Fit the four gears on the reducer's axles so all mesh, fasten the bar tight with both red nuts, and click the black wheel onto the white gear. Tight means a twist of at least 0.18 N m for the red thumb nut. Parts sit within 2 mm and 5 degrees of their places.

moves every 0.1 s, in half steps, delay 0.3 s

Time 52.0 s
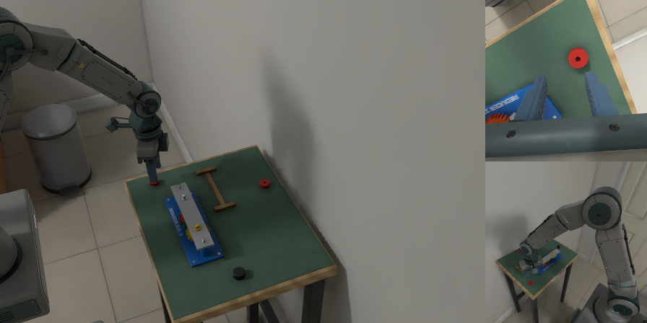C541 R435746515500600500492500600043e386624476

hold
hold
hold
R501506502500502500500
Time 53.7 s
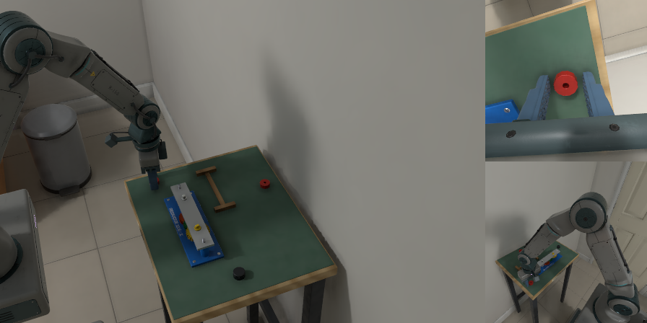C541 R433755517500600500481500598026e391628480

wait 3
R500490500
R502478499500498500500
R505456494500488500500
R513440488500478500500
R527434475500470500500
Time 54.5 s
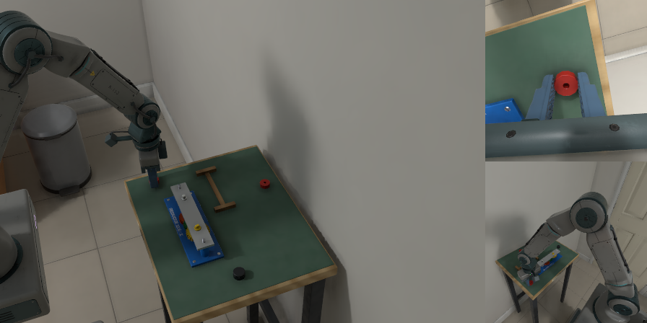C541 R434753517500600500481500598026e390628479

R541438462500468500500
R554450452500466500500
R561464445500466500500
R559480446499470498500
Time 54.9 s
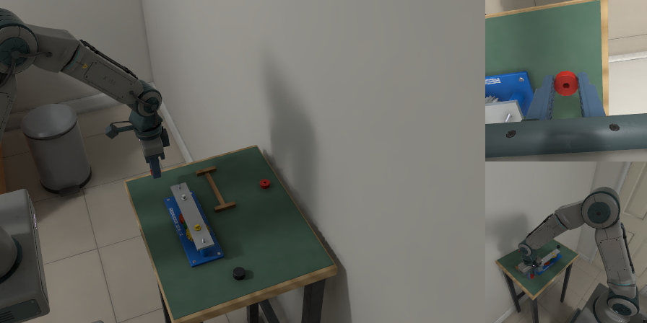C541 R437742513500600500465500594026e388624474

R553492453499474498500
R535502469500482500500
R520510483498490501500
hold
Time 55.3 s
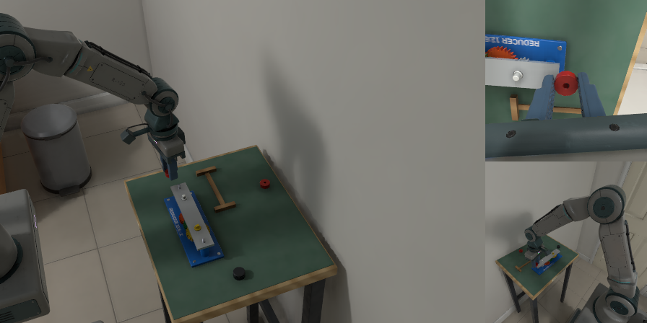C541 R450736502500600500443500582026e391623465

hold
hold
hold
R502500499
